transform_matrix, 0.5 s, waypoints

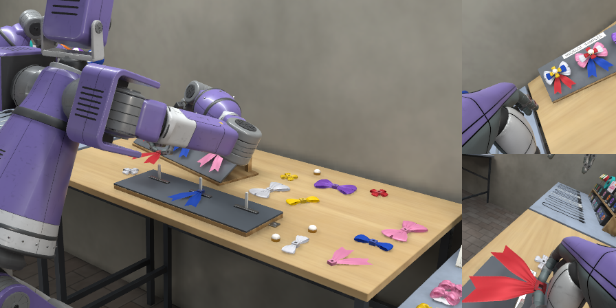R 439 50 88, -23 0 -97, 1 100 0, 5, tips 17 31 106, 18 59 108, 6 44 72, -10 40 65. L 388 381 249, 0 0 -100, -100 0 0, 96, tips 15 12 123, 21 -106 124, 4 -106 125, -13 -107 122. Base. Camera -835 -1191 690, 75 58 -32, 62 -79 3
right matrix: -0.974 0.008 -0.225 0.439 0.008 1.000 0.000 0.050 0.225 -0.001 -0.974 0.088; gripper: 0.005; thumb: 0.017 0.031 0.106; index: 0.018 0.059 0.108; middle: 0.006 0.044 0.072; ring: -0.010 0.040 0.065
left matrix: 0.000 -1.000 0.000 0.388 -1.000 0.000 0.000 0.381 0.000 0.000 -1.000 0.249; gripper: 0.096; thumb: 0.015 0.012 0.123; index: 0.021 -0.106 0.124; middle: 0.004 -0.106 0.125; ring: -0.013 -0.107 0.122
base: 0.000 0.000 0.000

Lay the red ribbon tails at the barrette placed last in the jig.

right matrix: -0.974 0.009 -0.225 0.427 0.009 1.000 0.001 0.040 0.225 -0.001 -0.974 0.074; index: 0.018 0.058 0.108; ring: -0.010 0.041 0.065
